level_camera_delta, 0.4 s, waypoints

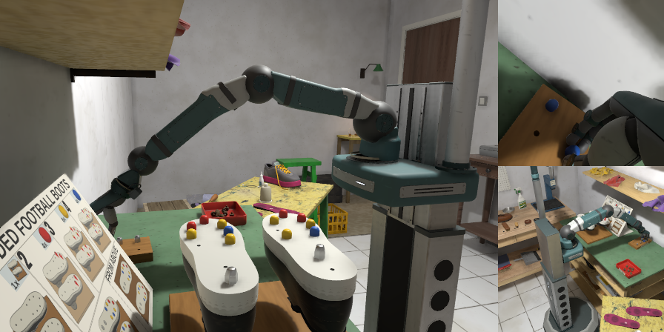R -381 371 874, 0 100 0, -99 0 -14, 11, tips 15 31 124, 24 56 126, 6 58 126. Base. Camera 409, 0 19 98, 100 -1 0

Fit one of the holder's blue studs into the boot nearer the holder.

R501497500500500500489t501508499i499497499m500498498 B500500500
